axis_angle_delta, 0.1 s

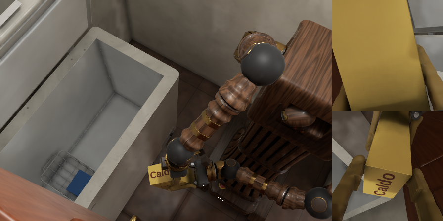R 463 -272 1138, 4 -5 -100, 76 65 0, 61. L 468 -277 1027, 64 -77 4, -77 -64 0, 63. Camera 665 -163 2186, -32 -21 -93, -53 85 -1

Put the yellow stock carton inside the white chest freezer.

right position: 0.0 0.0 0.6; rotation: -0.89 -0.45 0.03 0.3; gripper: 5.5
left position: 0.0 0.0 0.2; rotation: 1.00 -0.04 -0.06 0.2; gripper: 5.9
